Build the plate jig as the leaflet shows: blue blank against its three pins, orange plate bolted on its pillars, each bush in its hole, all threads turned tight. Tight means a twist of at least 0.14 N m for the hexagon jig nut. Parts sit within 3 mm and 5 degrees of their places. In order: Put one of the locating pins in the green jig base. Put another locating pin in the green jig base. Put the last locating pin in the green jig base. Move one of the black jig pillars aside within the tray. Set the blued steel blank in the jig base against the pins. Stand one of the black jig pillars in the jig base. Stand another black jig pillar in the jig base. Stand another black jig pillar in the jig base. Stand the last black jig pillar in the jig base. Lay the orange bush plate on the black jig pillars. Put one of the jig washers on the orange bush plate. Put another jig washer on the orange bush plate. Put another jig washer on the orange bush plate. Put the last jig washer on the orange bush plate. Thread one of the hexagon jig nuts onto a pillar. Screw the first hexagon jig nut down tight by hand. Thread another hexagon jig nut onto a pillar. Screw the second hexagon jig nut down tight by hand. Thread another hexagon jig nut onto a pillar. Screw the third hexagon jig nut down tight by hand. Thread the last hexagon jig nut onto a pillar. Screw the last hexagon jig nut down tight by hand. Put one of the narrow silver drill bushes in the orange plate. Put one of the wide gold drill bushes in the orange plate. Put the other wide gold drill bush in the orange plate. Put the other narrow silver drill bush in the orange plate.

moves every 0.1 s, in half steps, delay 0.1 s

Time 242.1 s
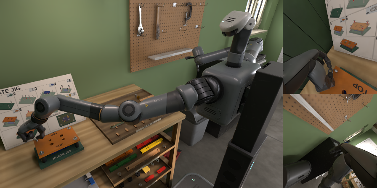C529 R617623603529593521527470592096t517487622i529606623m506607625r482607621e683567544 L373648408499600499599501517006t518471608i525442608m506455565r487458558e487604404

R500502500 L500502500
hold
hold
hold
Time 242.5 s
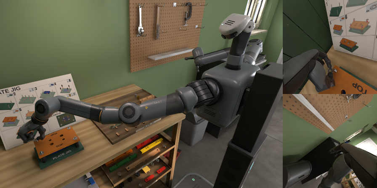C529 R617624603529593521527470592096t517487622i529606623m506607625r482607621e683569543 L373649408499600500599501517006t518471608i525442608m506455565r487458558e487607404

hold
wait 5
L499500502
L499500504
L500502507
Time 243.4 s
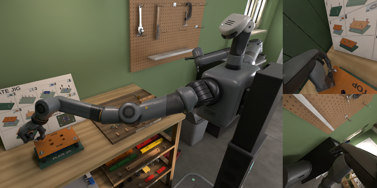C529 R617624603529593521527470592096t517487622i529606623m506607625r482607621e683569543 L373649408500600500599501517006t518471608i525442608m506455565r487458558e487607404

L499502509
L497502508
L497500508
L498500506t500495498i500503499
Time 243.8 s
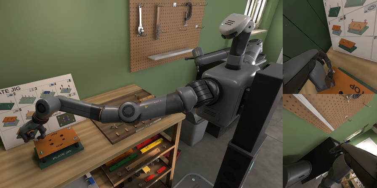C529 R617624603529593521527470592096t517487622i529606623m506607625r482607621e683569543 L373649410500600500599501517006t518471608i525442608m506455565r487458558e487606405

hold
L500504500
L500508500
L500510500
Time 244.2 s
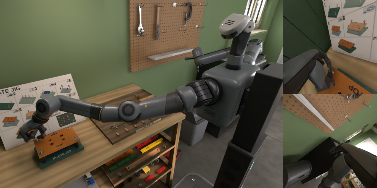C529 R617624603529593521527470592096t517487622i529606623m506607625r482607621e683569543 L372649411499600500599501517005t517470608i525441609m506455565r487458558e487606406

L500510500
L502512501
L503512499
L501510498
